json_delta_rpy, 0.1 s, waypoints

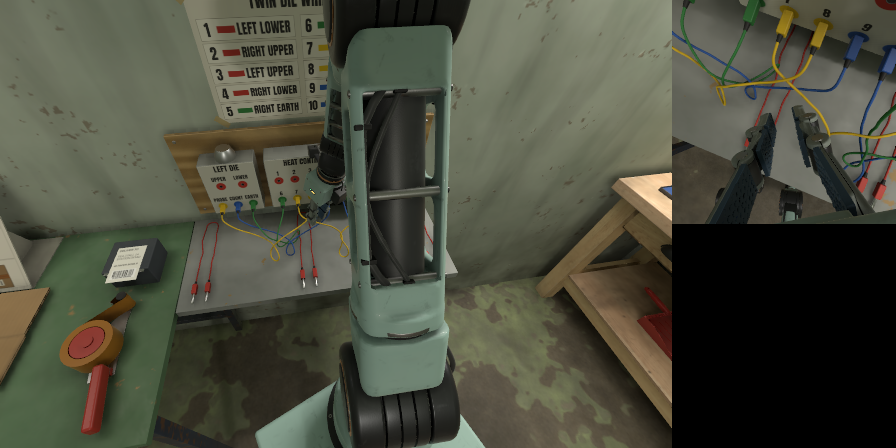R 494 -138 171, 30 8 -95, 26 -97 0, 23. Camera -12 95 748, 58 -34 -74, -50 -87 0

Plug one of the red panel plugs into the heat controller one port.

{"arm": {"position": {"x": -26.8, "y": 10.7, "z": -0.5}, "rotation": {"roll": 0.1, "pitch": 0.2, "yaw": 20.9}}}
